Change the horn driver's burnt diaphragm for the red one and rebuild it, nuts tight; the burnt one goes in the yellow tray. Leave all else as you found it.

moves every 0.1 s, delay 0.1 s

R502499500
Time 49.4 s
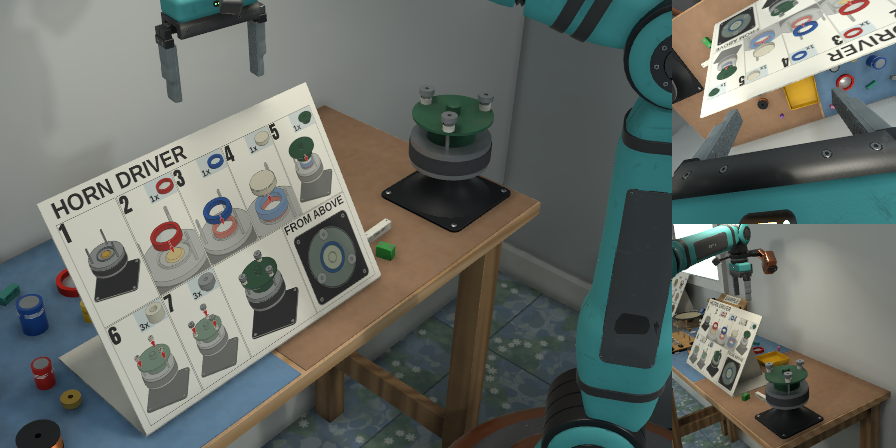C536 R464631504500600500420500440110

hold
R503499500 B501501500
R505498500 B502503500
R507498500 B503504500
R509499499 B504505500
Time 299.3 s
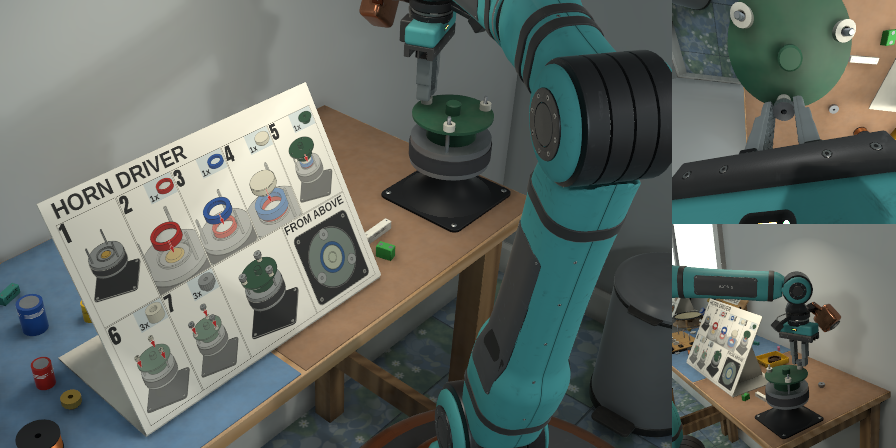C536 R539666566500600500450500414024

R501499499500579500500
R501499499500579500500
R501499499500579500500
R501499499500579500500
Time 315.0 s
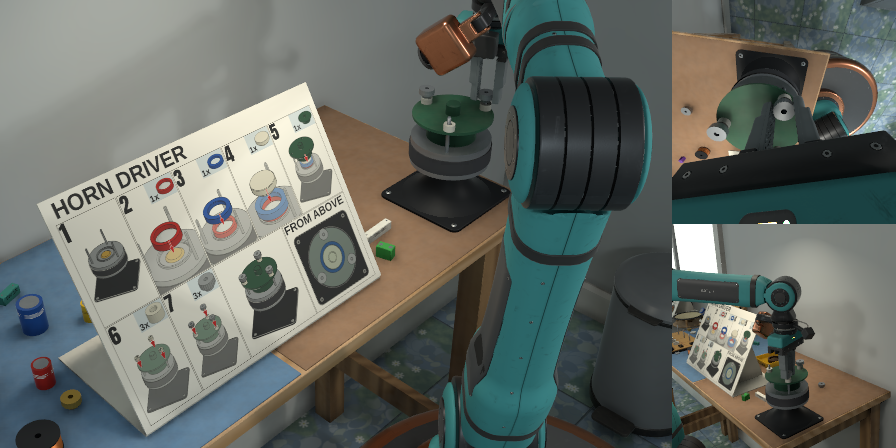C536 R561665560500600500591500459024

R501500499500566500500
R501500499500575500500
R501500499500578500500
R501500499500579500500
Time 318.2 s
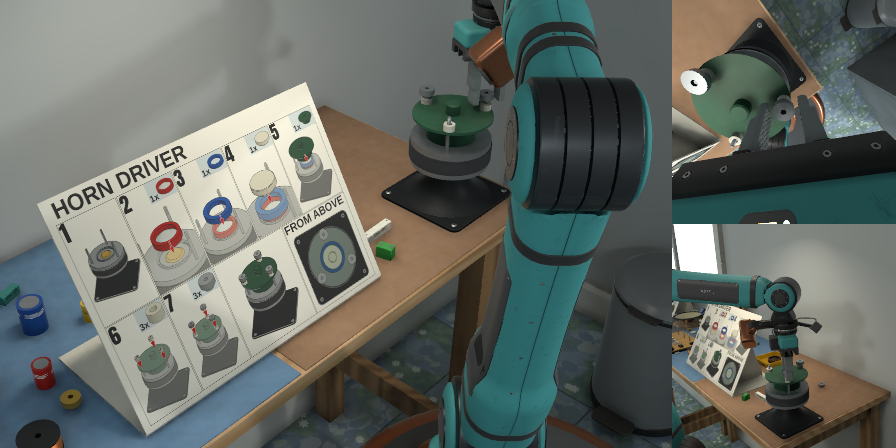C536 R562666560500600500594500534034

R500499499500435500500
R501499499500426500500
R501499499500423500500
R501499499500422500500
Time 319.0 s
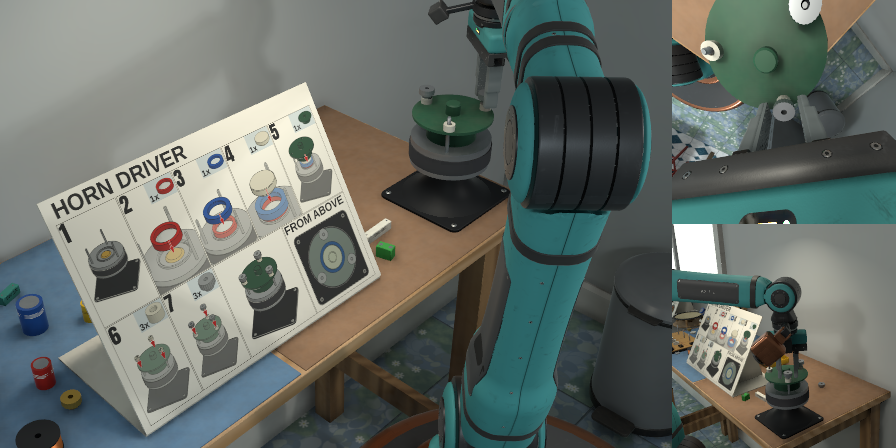C536 R561666560500600500475500597034

R501499499500422500500
R501499499500422500500
R500499499500421500500
R500499499501421500500
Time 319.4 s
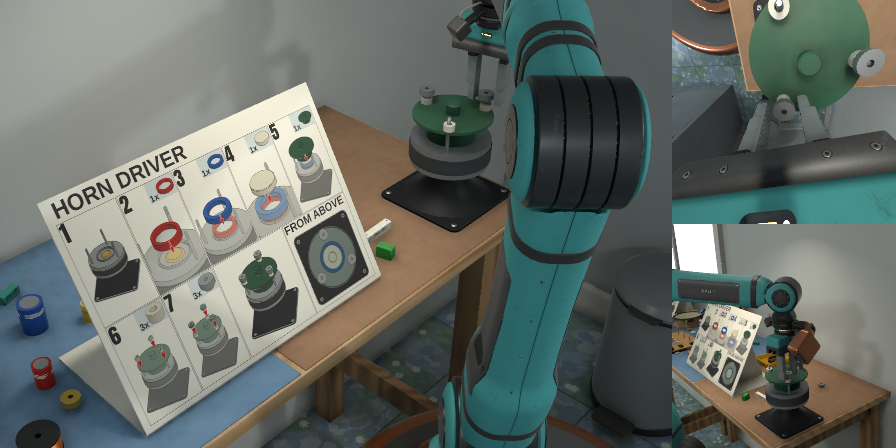C536 R562666560500600499411500546034

R500499499500421501500
R501499499500422501500
R501499499500422501500
R501499499500422501500
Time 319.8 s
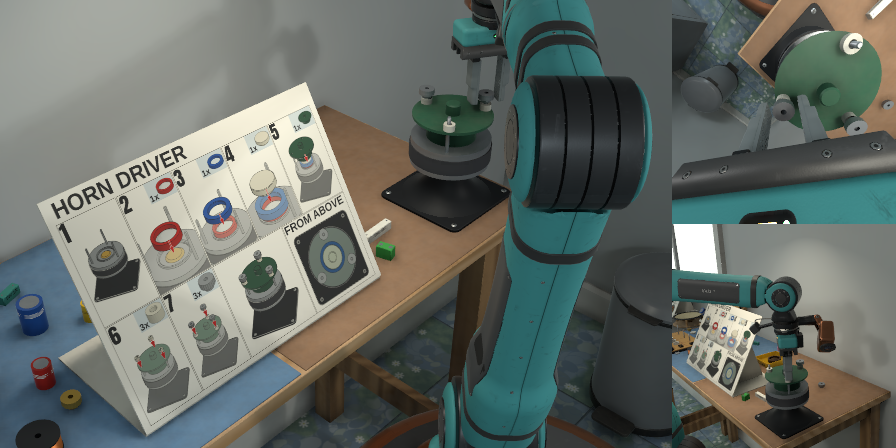C536 R561666560500600499406500465034

R501499499500422501500
R501499499500422500500
R501499499500422500500
R500499499500422500500
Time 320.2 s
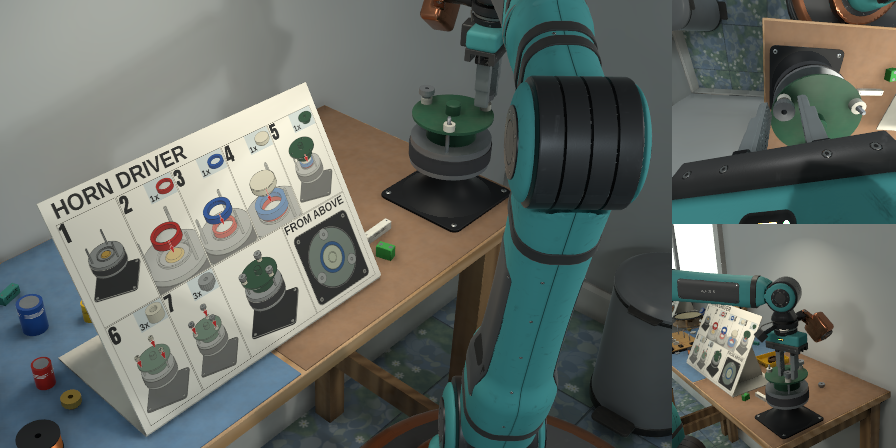C536 R562666560500600500463500407034

R500498499499422501500
R501498499499421500500
R501499499499421500500
R501499499500424500500
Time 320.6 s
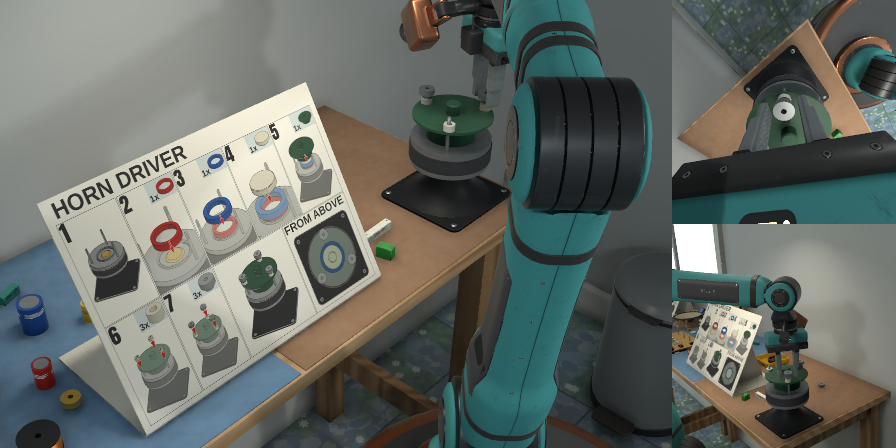C536 R561666560500600500545500411034

R500499499500439500500
R500499499500458500500
R500499499499477500500
R501499499499489500500
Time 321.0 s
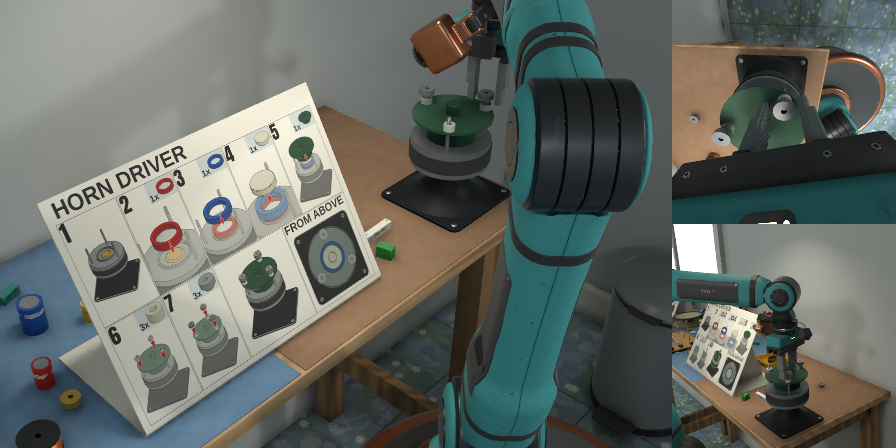C536 R561666560500600501589500454034

hold
R501499499500499500479
hold
hold
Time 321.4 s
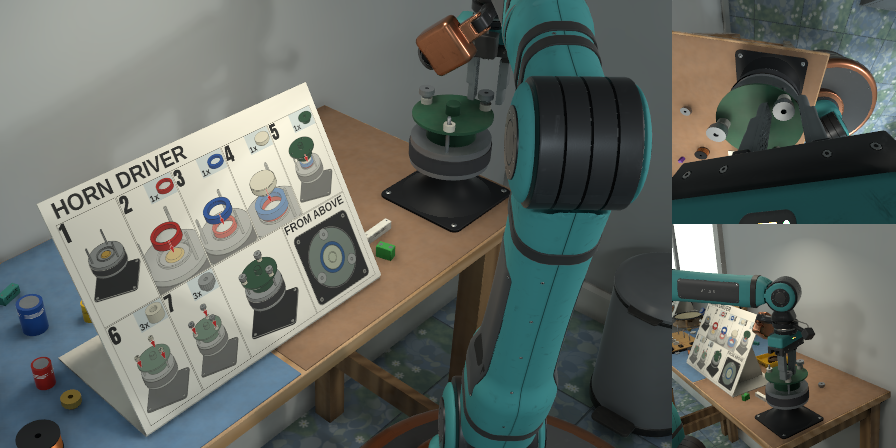C536 R561666560500600500592500460024

hold
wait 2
R501499499500523500500
R501499499500546500500
R501499499500566500500
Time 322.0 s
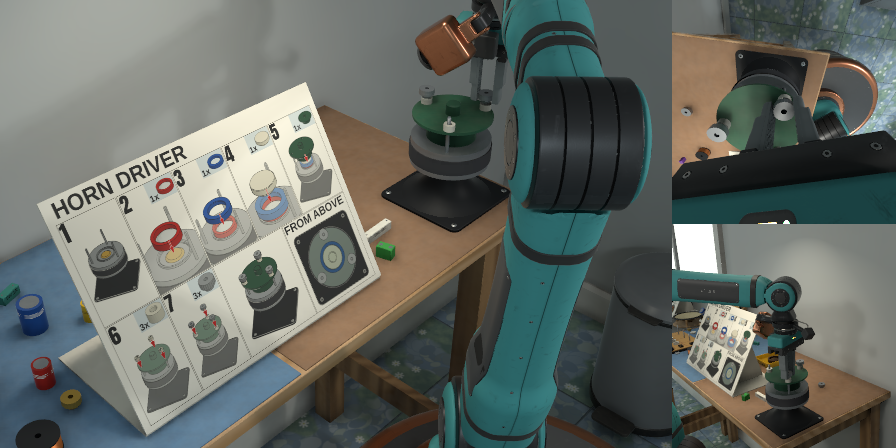C536 R561666560500600500587500451023

R501499499501574500500
R501499499501578500500
R501499499501579500500
R501499499501579500500
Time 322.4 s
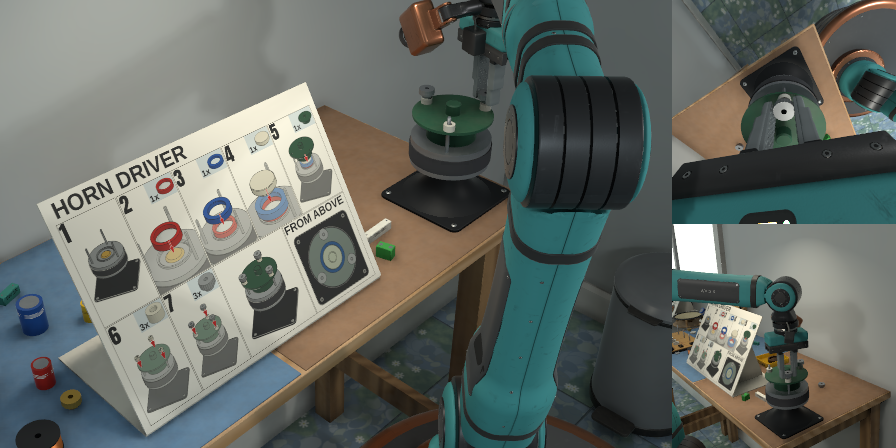C536 R561666560500600500539500408023

R501499499501579500500
R501499499501579499500
R501499499500579499500
R501499499500579499500
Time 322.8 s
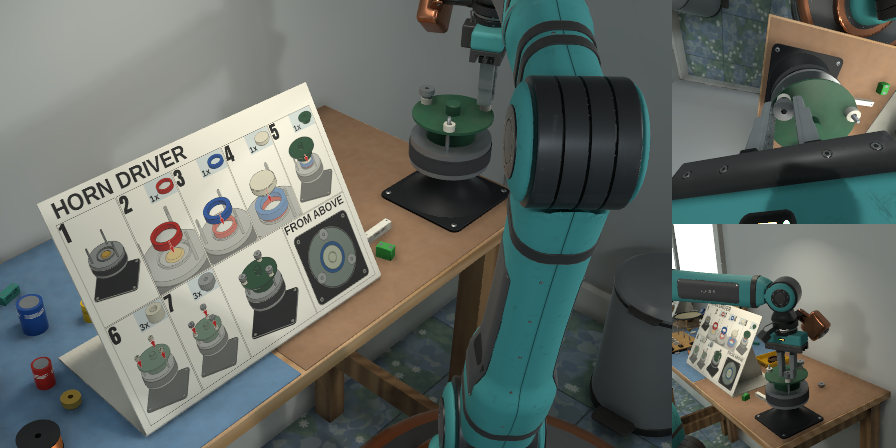C536 R561666560499600500457499410023

R501499499500579499500
R501499499500579499500
R501499499500579499500
R501499499500578499500
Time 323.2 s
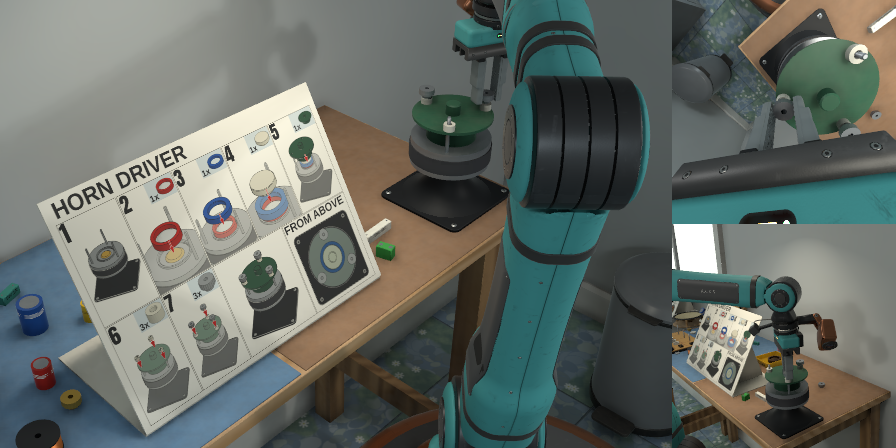C536 R561666560499600500404499472023

R501499499500578499500
R501499499500578499500
R501499499500579499500
R501499499499579499500
